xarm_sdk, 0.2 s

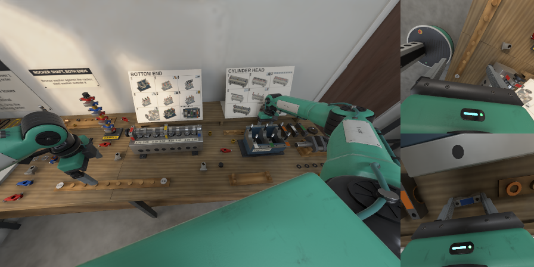R 574 -636 816, -15 3 -99, 25 97 0, 64. L 465 260 1028, 0 0 -100, 100 -3 0, 99. Base. Camera 129 -27 1479, 62 -22 -76, -33 -94 0
right.set_servo_cartesian([573.6, -636.5, 815.8, -179.8, -8.8, 165.3])
right.set_gripper_position(493)
left.set_servo_cartesian([465.2, 260.0, 1028.3, 179.8, -0.1, 88.5])
left.set_gripper_position(767)
base.move(0.0, 0.0, 0.0)

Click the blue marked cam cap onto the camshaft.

right.set_servo_cartesian([575.0, -636.4, 834.2, -179.8, -8.8, 165.3])
right.set_gripper_position(415)
left.set_servo_cartesian([465.3, 259.9, 1028.3, 179.8, -0.1, 88.5])
